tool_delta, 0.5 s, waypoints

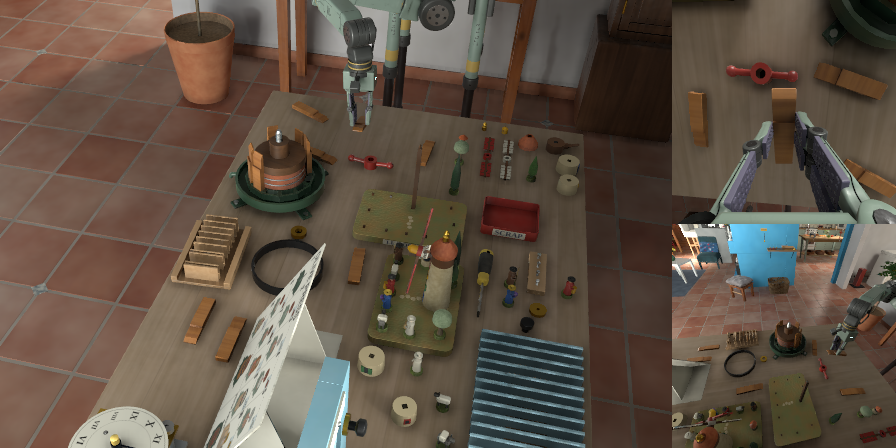R 91 1145 1741, 5 99 -9, -98 7 21, 27. Base. Camera 1251, 1 66 75, 100 -2 0

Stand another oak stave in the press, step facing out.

R575583459503581497490 B500500500
